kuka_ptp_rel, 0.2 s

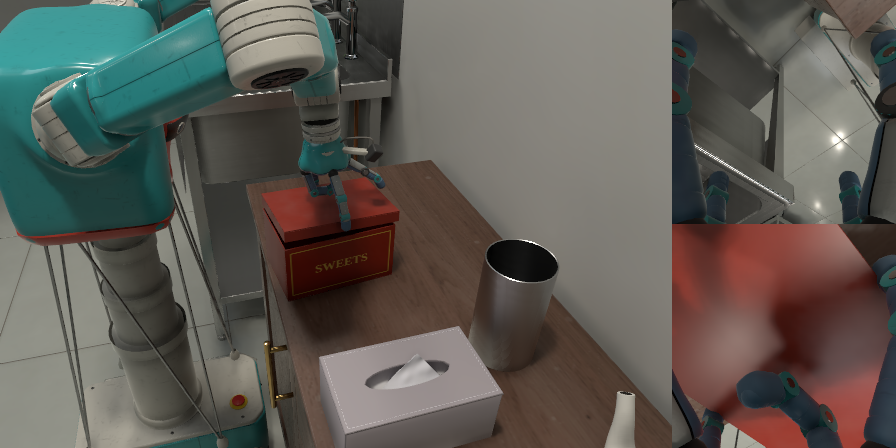R joints 116 65 -113 127 -81 63 69, 382 -232 126, 7 -7 -100, -99 -12 -6, 66, tips 0 -97 106, 72 0 121, 0 -17 79, -75 0 120. L joints 90 62 -56 123 -70 101 -7, 352 192 247, 0 0 -100, 0 -100 0, 126, tips 0 73 123, 73 0 123, 0 -73 123, -73 0 123. Torso joints 393. Camera 192 -976 613, 22 80 -56, 96 -26 0

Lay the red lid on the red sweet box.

R: PTP_REL {A1 -0.15, A2 0.77, A3 -0.34, A4 0.87, A5 -0.69, A6 -0.15, A7 0.21}
R: GRIP(66.1)
L: PTP_REL {A1 0.03, A2 -0.02, A3 0.00, A4 0.03, A5 0.02, A6 0.00, A7 0.06}
